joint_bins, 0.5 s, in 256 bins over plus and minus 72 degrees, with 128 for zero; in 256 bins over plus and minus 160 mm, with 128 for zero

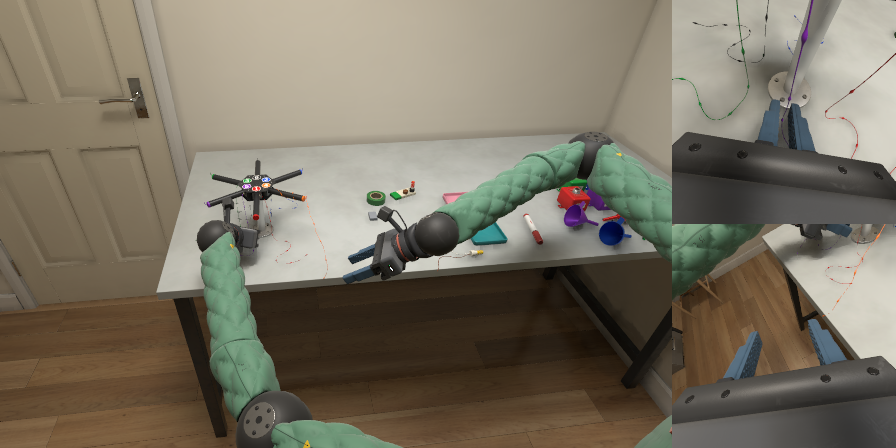R joints 94 44 -97 123 -138 52 68, 766 -13 924, 68 46 -57, 53 -85 -5, 60. L joints 75 16 -69 47 -74 47 -49, 1135 -5 828, 40 -73 -55, -88 -47 0, 13. Torso joints 517. Camera 305 541 1582, 54 -59 -60, -73 -68 1

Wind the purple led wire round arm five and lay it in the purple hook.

128 128 128 128 128 128 128 139 126 133 128 135 127 126 131 16 128
